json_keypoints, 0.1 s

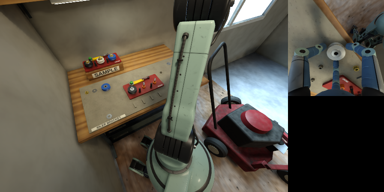R 1 -433 25, 0 0 -100, 27 96 0, 58, tips 0 -37 147, 32 19 147, -32 19 147. Base. Camera 10 144 574, 27 -54 -80, -90 -44 0
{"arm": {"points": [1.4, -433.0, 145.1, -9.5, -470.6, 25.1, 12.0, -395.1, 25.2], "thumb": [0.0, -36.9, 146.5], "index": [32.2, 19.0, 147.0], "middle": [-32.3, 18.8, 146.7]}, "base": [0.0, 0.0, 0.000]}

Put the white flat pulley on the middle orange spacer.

{"arm": {"points": [1.4, -432.7, 143.4, -8.3, -466.4, 23.4, 10.9, -399.0, 23.4], "thumb": [0.0, -32.0, 145.9], "index": [25.4, 14.8, 145.4], "middle": [-26.1, 14.7, 145.0]}, "base": [0.1, -0.1, 0.000]}
